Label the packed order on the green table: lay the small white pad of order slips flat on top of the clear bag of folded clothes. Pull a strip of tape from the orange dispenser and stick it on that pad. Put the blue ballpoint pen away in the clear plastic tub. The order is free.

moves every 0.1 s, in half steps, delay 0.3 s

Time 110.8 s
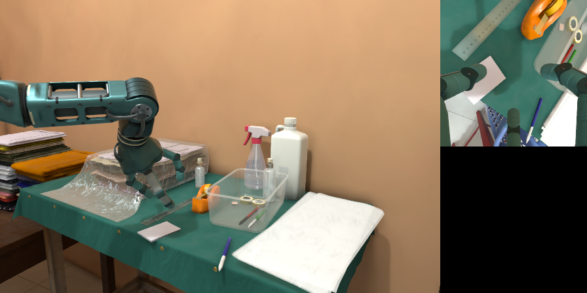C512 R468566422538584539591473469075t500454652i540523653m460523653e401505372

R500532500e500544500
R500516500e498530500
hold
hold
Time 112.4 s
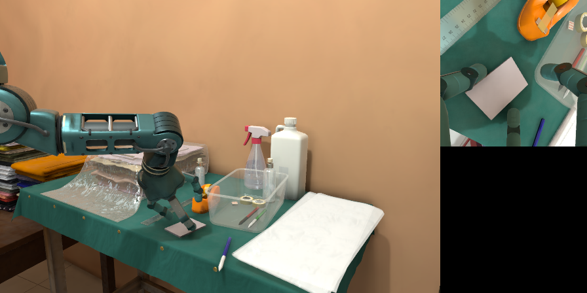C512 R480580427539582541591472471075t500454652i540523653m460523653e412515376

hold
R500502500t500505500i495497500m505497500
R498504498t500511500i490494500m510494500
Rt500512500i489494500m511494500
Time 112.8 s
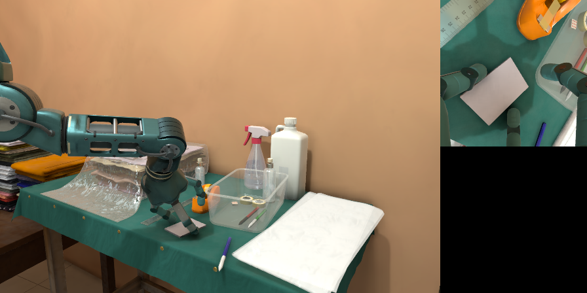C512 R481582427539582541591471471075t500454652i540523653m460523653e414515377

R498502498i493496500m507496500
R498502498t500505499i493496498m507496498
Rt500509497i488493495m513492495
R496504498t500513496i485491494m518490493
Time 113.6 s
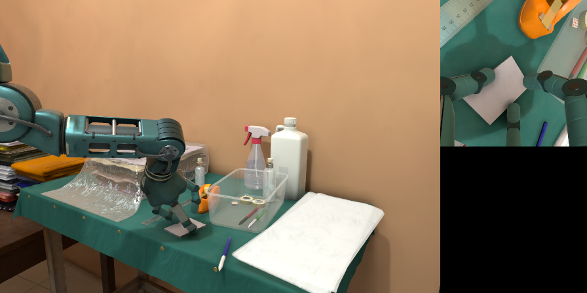C512 R480583427539582542591471471043t500465652i517510648m469518653e413515376

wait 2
R496484501
R493462505
R494434511
R492418515
R489404525500496500500
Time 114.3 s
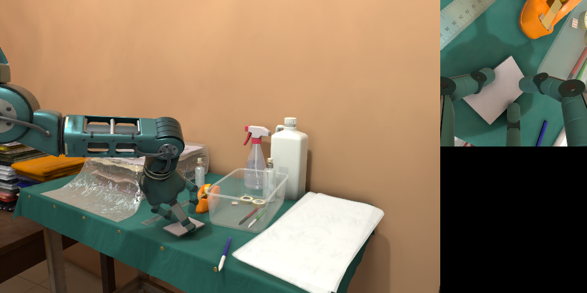C512 R480581427539582541591471471041t500465652i514508647m469518653e413515376

R483400536500494500500
R475406551500494500500
R468418562500494500500
R460434577502494500500
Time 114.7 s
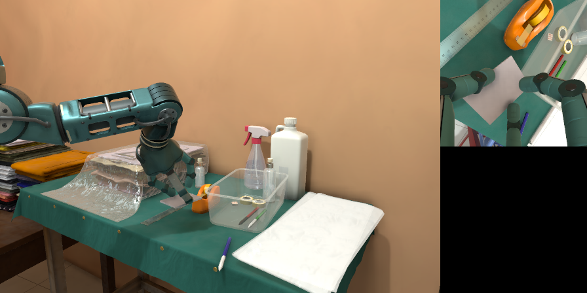C512 R478563430538582542592471472041t500465652i514508647m469518653e410516376

R452450587502494500500
R447470594500494500500
R447482596500494500500
R447492598502494500500
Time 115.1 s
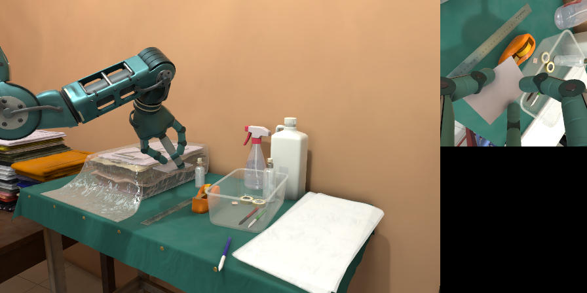C512 R470548444537582544593471476041t500465652i514508647m469518653e412515381

R447494598502494500500
R447496598502494500500
R447494598502494500500
R445496598500494500500
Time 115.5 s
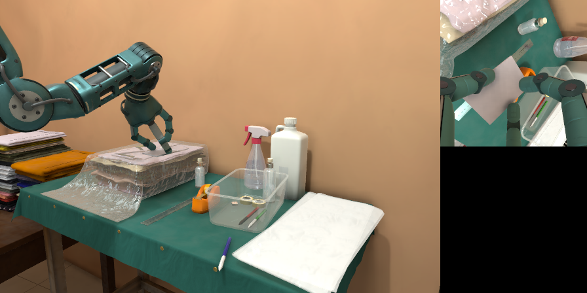C512 R459544464535582545593471479041t500465652i514508647m469518653e411513389

R445500596500494500500
R450504592500494500500
R453510585502494502500
R458516575
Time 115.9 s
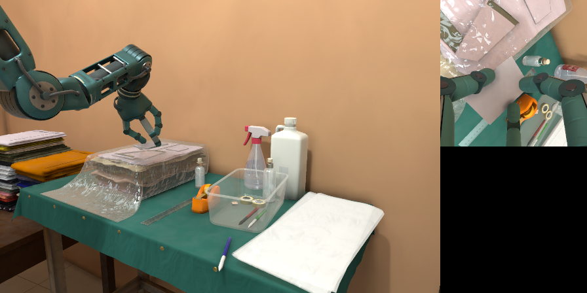C512 R448543484534582546594471483041t500465652i514508647m469518653e411509400

R466522562
R474528547
R481532534
R487530521
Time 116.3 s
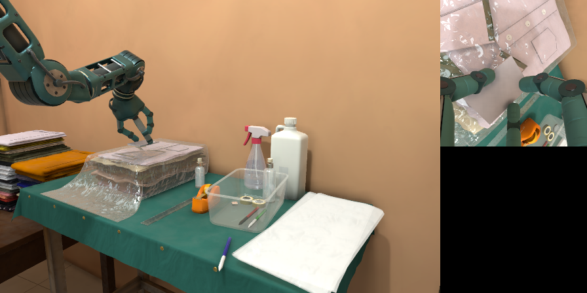C512 R439546501532582547595472486041t500465652i514508647m469518653e409504411

R495524509
R498514504
hold
hold
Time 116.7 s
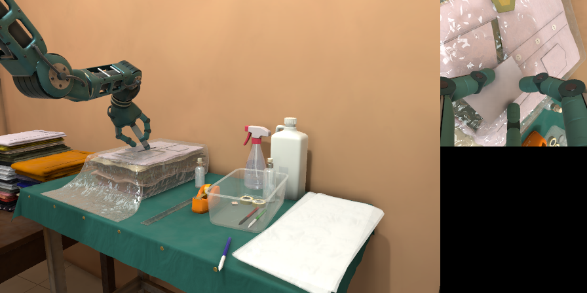C512 R435552508532582547595472486041t500465652i514508647m469518653e408500417

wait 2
R500504500
R500506500
R500506500
R500506500
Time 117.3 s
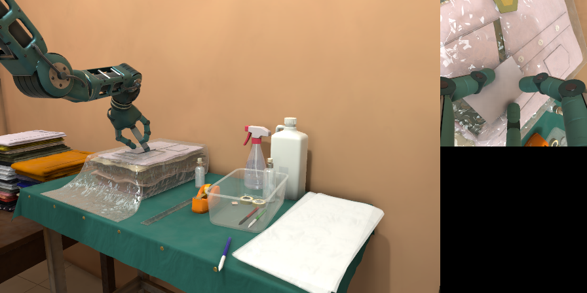C512 R435553508531582548595472486041t500465652i514508647m469518653e408500417

R500508500
R500510500
R500500502
R500500500
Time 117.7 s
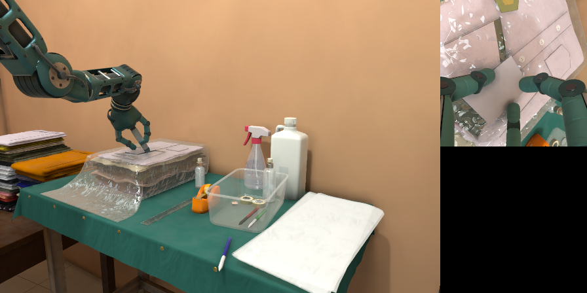C512 R435554508531582548595472486041t500465652i514508647m469518653e408500417

hold
hold
hold
hold
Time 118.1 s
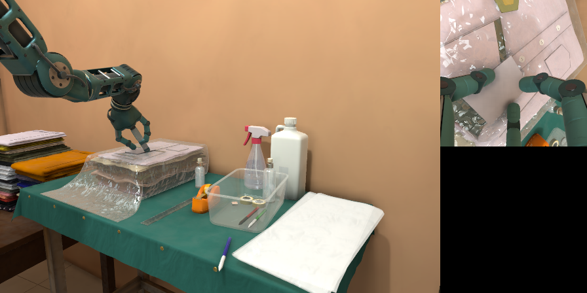C512 R435554508531582548595472486041t500465652i514508647m469518653e408500417

Ri501500501
Rt500509497i504502502m513492495
R502500502t500501499i513508504m503498498
R502498502t500493500i520512505m495503500
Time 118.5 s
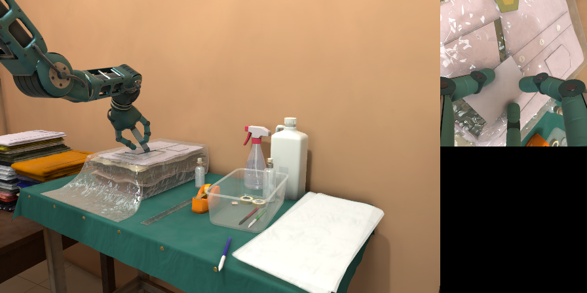C512 R435554508531582548595472486041t500465652i514508647m469518653e408500417

R503498504t500492500i519511503m492504500
R503494504i512507502
R502480502
R502464496
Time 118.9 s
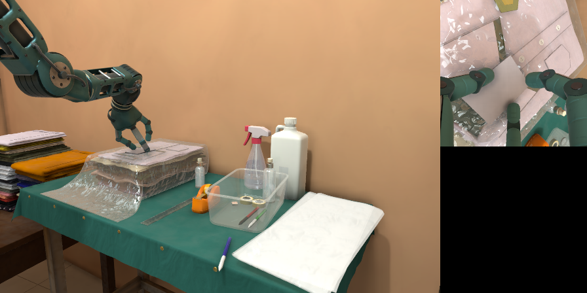C512 R435554508531582548595472486051t500463652i526515651m469518652e409500417

R506448489
R512442481
R515448478
R515462476
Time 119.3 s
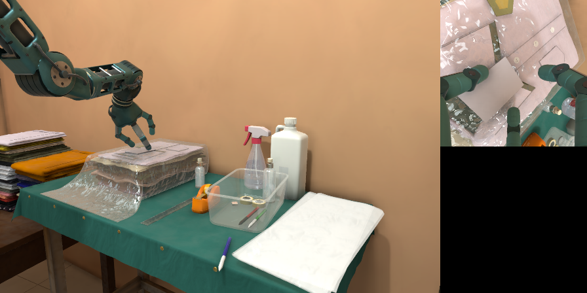C512 R436550509531582548595472486070t500457652i537522653m462522652e409499418

R510480483
hold
R500500500
hold
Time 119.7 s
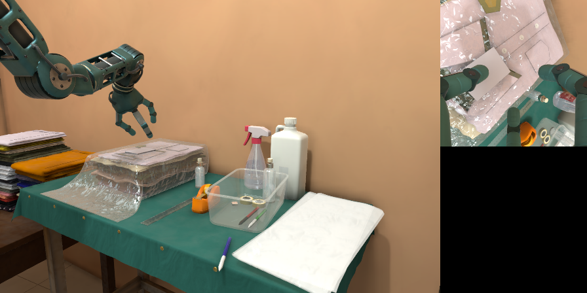C512 R439540504531582548595472486070t500457652i538522653m462522652e410501416

hold
Rt500494502i505503501m495503502
Rt500481504i517510503m484509504
Rt500468502i528516502m475515502
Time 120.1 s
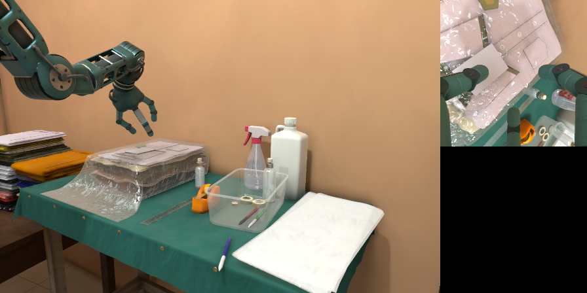C512 R439539503531582548595472486070t500457652i538522653m462522652e410501415

Rt500471499i529517498m472516498
Rt500480497m480512497
Rt500489497m489506497
hold
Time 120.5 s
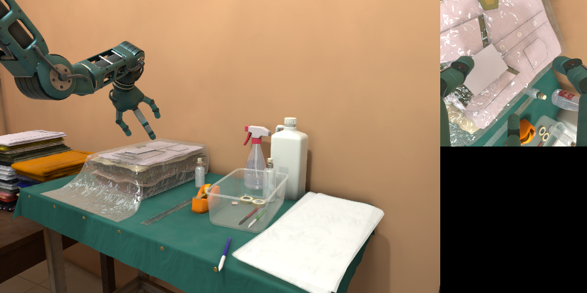C512 R439539503531582548595472486120t500431656i559534656m442533656e410501415

hold
hold
R510502483501506504500t500507500i498499500m502499500
R523506463505512511500t500513500i493496500m507496500
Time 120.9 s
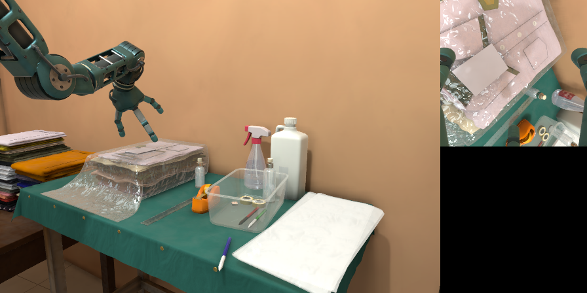C512 R439539503531582548595472486148t500415653i573542653m427542653e410501415

R538510442506520517500t500512500i490494500m510494500
R545510431507526521500t500509500i490495500m510494500
R548510424507528523500t500506500i491495500m510494500
R549512420507530523500t500504500i491495500m510494500
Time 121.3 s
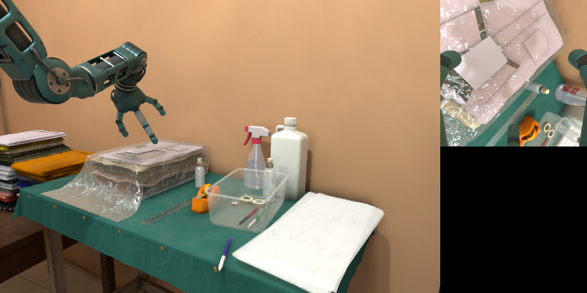C512 R442540499530583548595477480137t500425653i568539653m432539653e411503412

R551514422507530523500t500504500i491495500m510494500
R551514422507530523500t500506500i491495500m510494500
R551512422505530523500t500507500i490494500m510494500
R551512420505532523500t500508500i490494500m510494500
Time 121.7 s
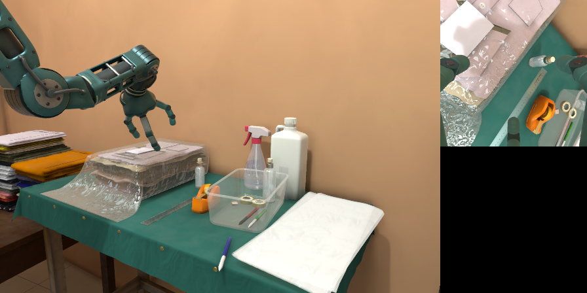C512 R452542483526585546591494460113t500433653i556532653m445532653e413508401

R551512420503532523500t500508500i490494500m510494498
R551514422503532523500t500508500i490494495m510494493
R551514422503532523500t500508500i490494490m510494488
R551514420503532523500t500509500i490494486m511494487
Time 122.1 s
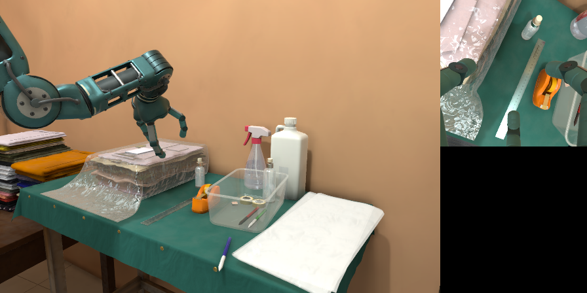C512 R462545467521587545580511441089t500442653i544525653m457525653e414512391

R551512420501532520500t500512494i490494489m510494491
R551512420501532520500t500512489i490494493m509495495
R551512422501534520500t500511486i491495497m508495498
R551514420501534520500t500512489
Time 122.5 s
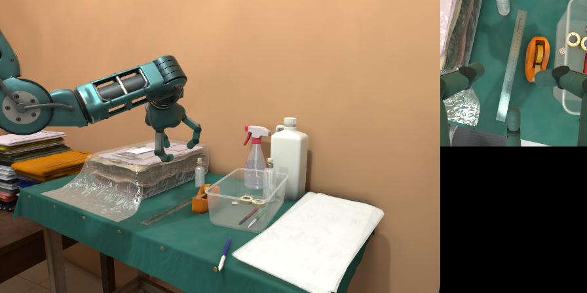C512 R472547450517589543562524426059t500453652i530517641m472516639e416513383

R551512420499534520500t500509495i495497500m504497500
R551512420499534520500t500507498i496498500m504498500
R551512422500534518500t500505500i497498500
R551514420498534518500t500505500
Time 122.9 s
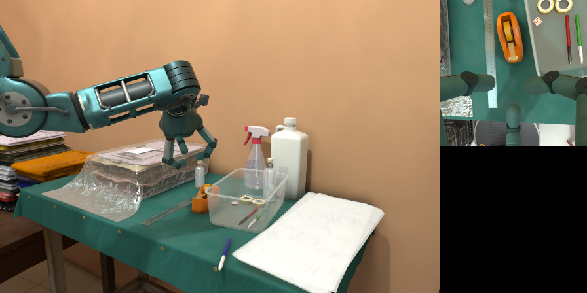C512 R482550434513590541539533414034t500470637i520512636m481511636e419513377

R551512422498534518500t500506500
R548510424498532518500t500502499i498499499m502499499
R543512431498530516500t500503498i495497497m505497497
R538510438496526512500t500500499i499500500m501500500
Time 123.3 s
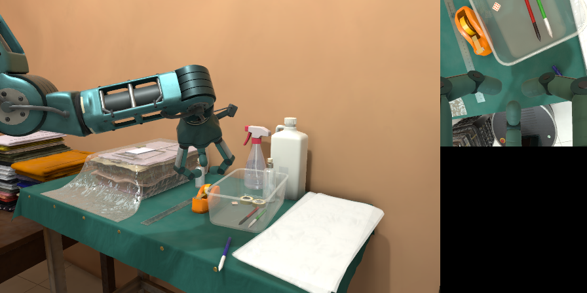C512 R493553417510592537513536408024t500477637i517510636m484509636e423511372

R533508450497522510500t500503499i498499499m502499499
R525506461497518508500t500502501i502501502m497502502
R513504477t500501501
R505500491500504502500
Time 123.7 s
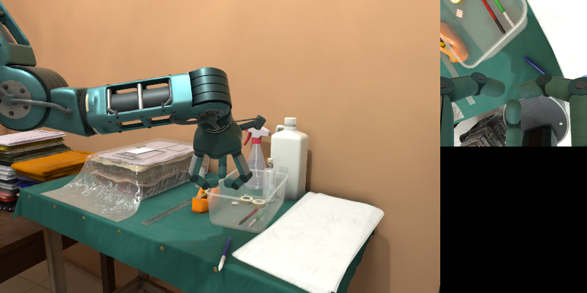C512 R501555403507594534490535407018t500480635i514508635m486508635e429509368

hold
hold
R500502502
R500508502e498510502
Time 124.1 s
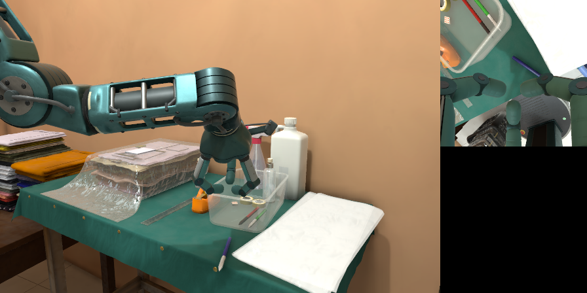C512 R504556399506594534483534408020t500481636i516509636m484509636e431507366

R498522502e498524500
R498538500e498538500
R500550500e498544500
R502556500e500546500
R500554500e500546500
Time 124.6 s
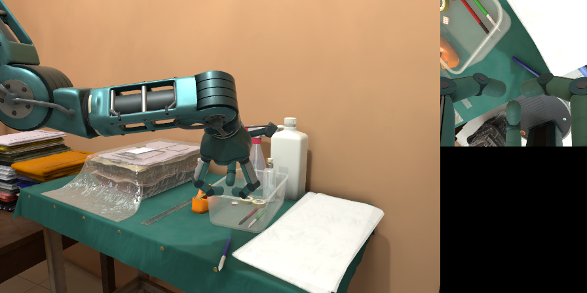C512 R504558399506594534483534408021t500481636i516509637m484509637e431509366

R500546500e498546500
R500544500e498546500
R500542500e500546500
R500544500e498546500
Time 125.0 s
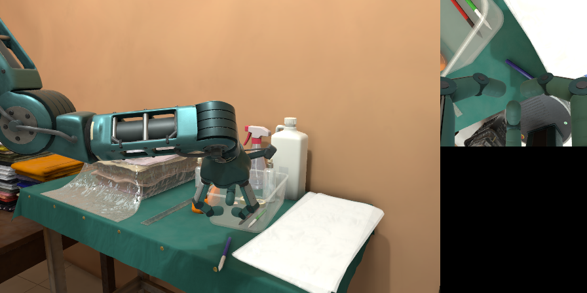C512 R504569399506594534483534408021t500481636i516509637m484509637e431518366

R500544500e498546500
R500540500e498546500
R500526500e498538500
hold
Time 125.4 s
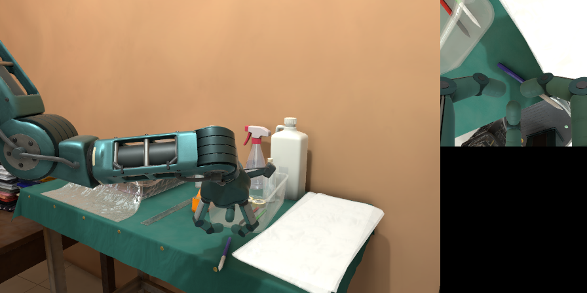C512 R504578399506594534483534408021t500481636i516509637m484509637e431528366

hold
hold
hold
hold
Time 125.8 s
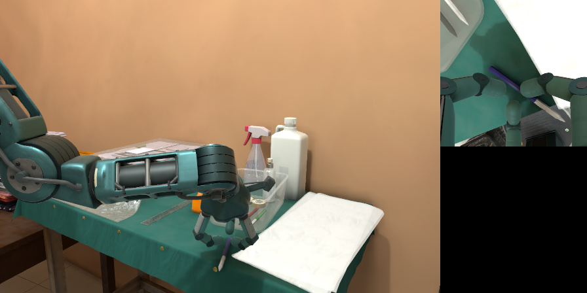C512 R504583399506594534483534408021t500481636i516509637m484509637e431535366

R498512500
R496520499
R496526498
R496526498i501501500
R496524498
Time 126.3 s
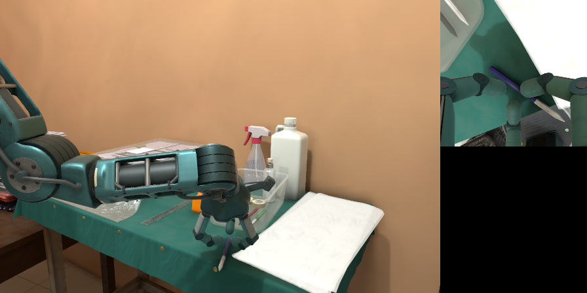C512 R504584399506594534483534408021t500481636i516509637m484509637e431535366

R498524498i505503503
R500520498i507504505
Ri509505506
Ri511506507
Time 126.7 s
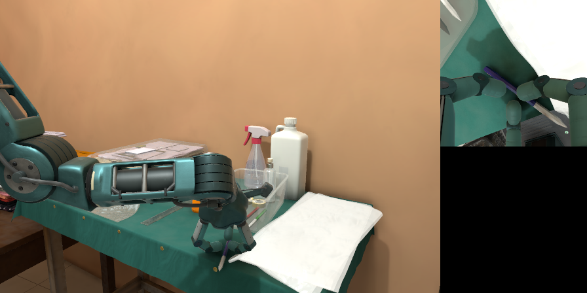C512 R503587399508594533484534407017t500481636i511506633m484509637e431535366

Ri512507507
Ri513507508
Ri514508508
Ri515508508
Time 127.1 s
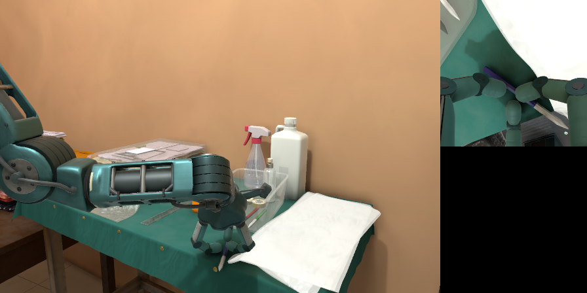C512 R503587399508594533484534407016t500481636i510506633m484509637e430536366

R502518496i515509508
R502522496i515509508
hold
Ri515509508
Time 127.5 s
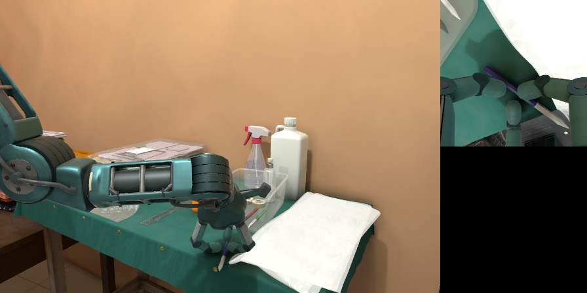C512 R503587399509594533484534407018t500481636i513507635m484509637e430536366

Ri516509508
hold
hold
R500514498
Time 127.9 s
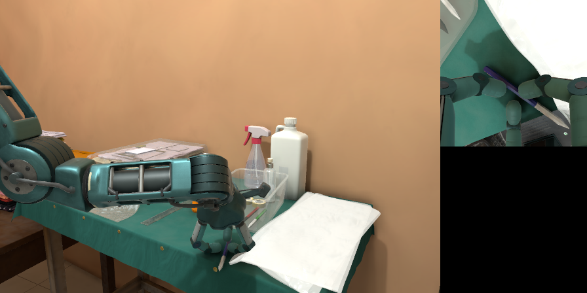C512 R503588399509594532484533407020t500481636i515508636m484509637e430536366

R500516498
hold
Ri511506506
Ri510506506
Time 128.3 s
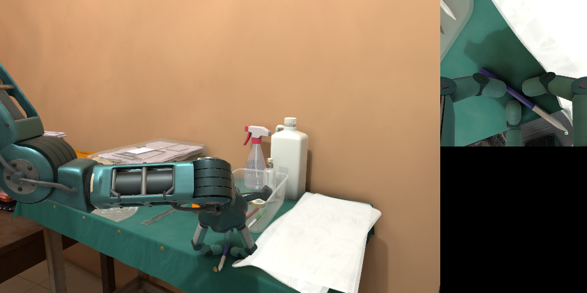C512 R503589399508594533483534407022t500481636i518510637m484509636e430535366

hold
Rt500503500i503502503m502499500
R500514498t500505500i497498501m504498500
Ri496498500m504498500
R498512500t500504500i496498500m504498500
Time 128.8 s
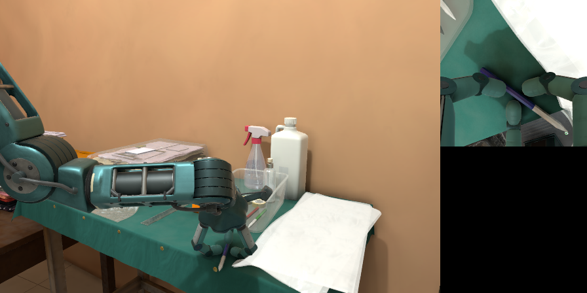C512 R503589399508594533483534407022t500481636i518510637m484509636e431535366

Rt500504501i496498501m499500501
Rt500503501i496498501
Rt500503501i496498501
R498512500t500503501i496497500
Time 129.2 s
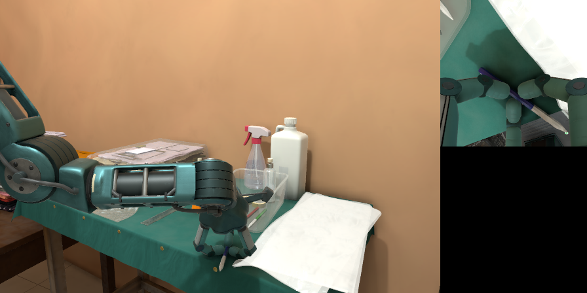C512 R504589399507594533483534407012t500486636i513507636m488507636e431535366

Ri496497500
Rt500502502i500500499
Rt500502502i500500499
Rt500502502
Rt500502503
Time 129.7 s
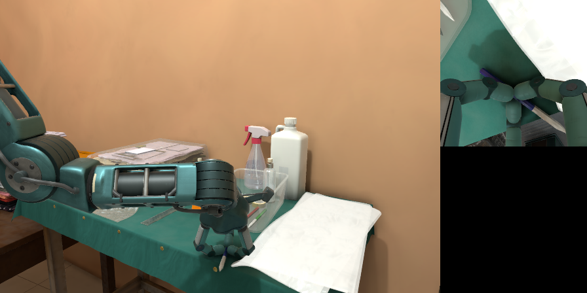C512 R504589399507594534483534408005t500491634i508505637m487508636e431535365

hold
R496512499t500502503
R496512499
R496512499t500502502
R496512499t500503502
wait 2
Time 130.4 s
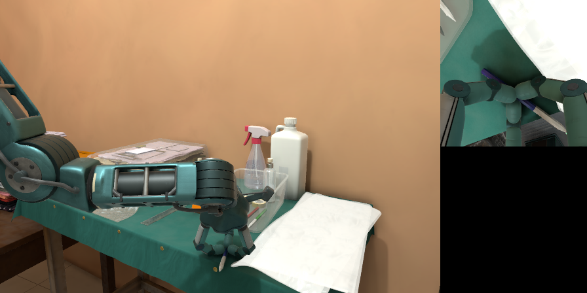C512 R504588399507594534483535408004t500495635i509505637m486508637e431535366

Rt500503501
hold
Rt500499501i498499498m502499499
Rt500501499i495497496m504497497
R496512498t500502499i494496496m505497497
R496508498t500499500i497498497m503498497
R497506496502500500500t500492502i502501499m500500499
R498504498506500501500t500488503i505503500m498501500
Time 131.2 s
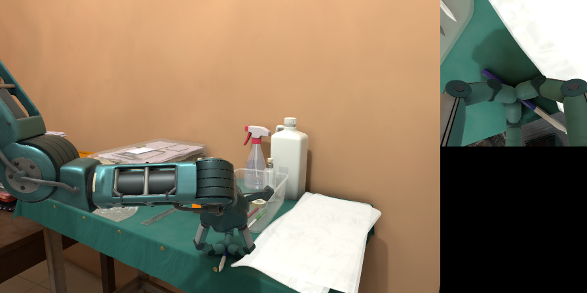C512 R504588399507594534483534408004t500495634i509505637m487508636e431535366

R498502498506502501500t500488503i506503500
R500500498506500501500t500491502
R500500498504500501500t500497501i503502501m498501501
R500500498m498501501
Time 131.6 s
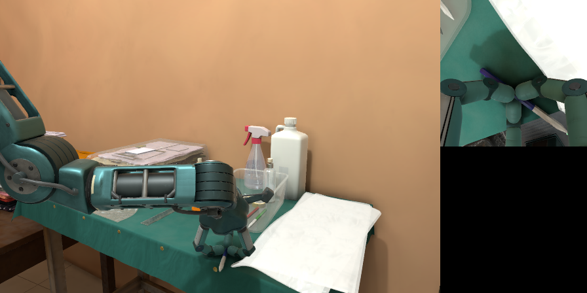C512 R503589399507593535483536408009t500489635i511506636m487507636e431535365

Rt500501500
hold
hold
R500502500t500506500i497498501m504498501
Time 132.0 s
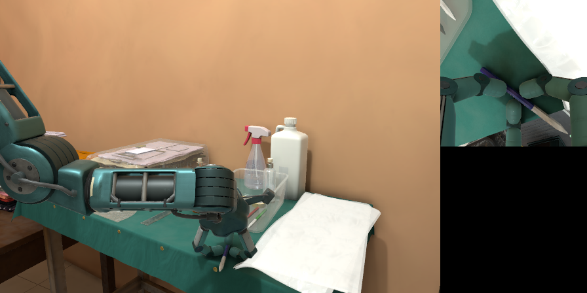C512 R503589398507592538482538409018t500482637i515508636m485508636e431535364

hold
Ri496498500m504498500
Rt500505500i496498500m505497500
Ri496498500m500500499
R500504500t500505500i496498500
Rt500505500i500500499
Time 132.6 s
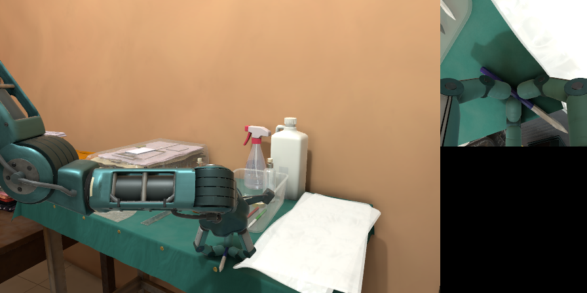C512 R503589398507592538482538409010t500488637i512507636m488507637e431535364

R500504500500500500500
Rt500504501
Rt500503502
Rt500504501
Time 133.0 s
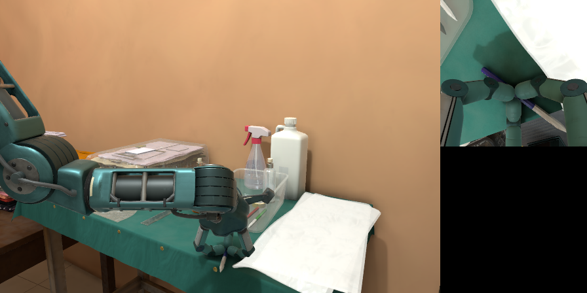C512 R503588398507592538483539409005t500493636i510506638m488507637e431535364

Rt500499500i499499499
Rt500501499i495497497m504498498
Rt500502499i494496496m506497497
Ri494497497
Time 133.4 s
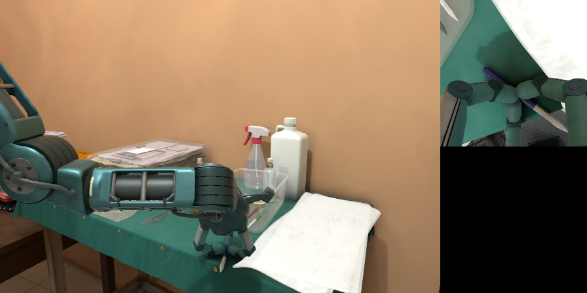C512 R504588398507592538483539409003t500497636i511506637m488507636e431535364

hold
R500508500m505497497
Rt500501499
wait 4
R498488500
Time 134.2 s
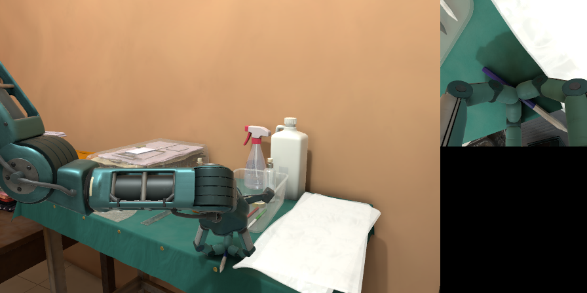C512 R504588398507592538483539409003t500497635i511506636m488507636e431535364

R498466500
R502438500
R502418500t500503499i495497497m504498498
R502422502t500503498i494497496m505497497
R499456504t500504498
Ri493496495m506497496
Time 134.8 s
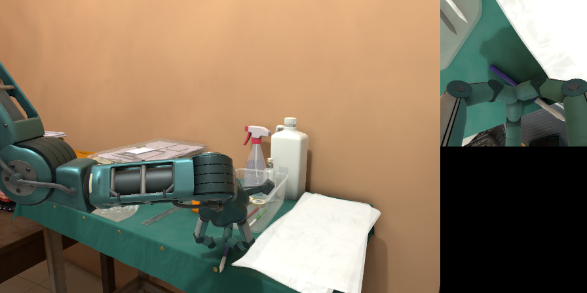C512 R503582398507592538482538409001t500497635i509505636m490506635e430535364

hold
R500500500t500502499i495497497m504498498
R500504500t500500499i497498497m502499498
R500514500498500500500t500493500i502501499m499501499
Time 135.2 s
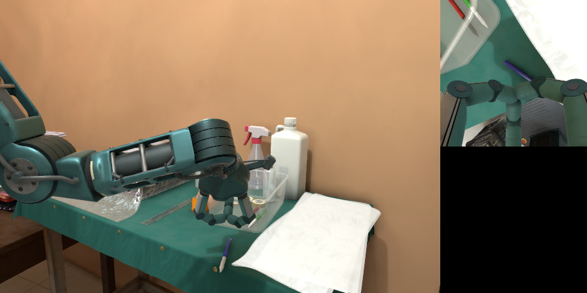C512 R503572398507592538482538409000t500497635i509505636m490506636e431535364

R500526500498498500500t500486502i506504500m495503500
R500534502496498499500t500486502i507504500m495503501
R502534500496498499500t500492501i505503501
R500536500496498499500i502501501
